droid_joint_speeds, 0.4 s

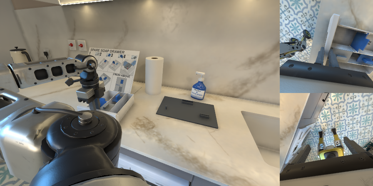R joints 124 19 -80 108 -52 98 -85, 278 -19 248, 0 0 -100, 0 -100 0, 110. L joints 80 144 -81 114 -82 88 -71, 69 575 72, 1 2 -100, 66 75 2, 15. Torso joints 427. Head 68 27. Camera 75 85 389, 34 83 -45, 93 -38 0

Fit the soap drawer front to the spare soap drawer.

[0.00, 0.00, 0.00, 0.00, 0.00, 0.00, 0.00, 0.00, 0.00, 0.00, 0.00, 0.00, 0.00, 0.00, 0.00, 0.72, 0.000, 0.00, 0.00]
